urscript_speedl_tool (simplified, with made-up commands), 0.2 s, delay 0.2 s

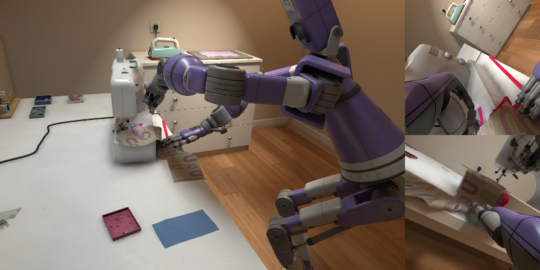R -53 578 1047, -28 95 -16, -93 -30 -21, 30, tips 56 104 74, 27 143 96, 4 154 101, -18 145 97. L -183 394 1031, -38 92 -9, 25 0 -97, 0, tips 17 -39 106, 19 -53 107, 7 -44 69, -10 -41 62. Camera 1277, 2 42 91, 100 -4 0

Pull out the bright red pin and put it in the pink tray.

right: speedl(in_tool([0.000, 0.000, 0.000, 0.00, 0.00, 0.00]), a=5)
right: rq_move(179)
right: set_thumb([0.000, 0.000, 0.000])
right: set_index([0.000, 0.000, 0.000])
right: set_middle([0.000, 0.000, 0.000])
right: set_ring([0.000, 0.000, 0.000])
left: speedl(in_tool([0.028, -0.010, 0.096, -0.07, 0.32, -0.15]), a=5)
left: rq_move(247)
left: set_thumb([0.000, 0.000, 0.000])
left: set_index([0.000, 0.000, 0.000])
left: set_middle([0.002, 0.002, 0.007])
left: set_ring([0.000, 0.000, 0.000])
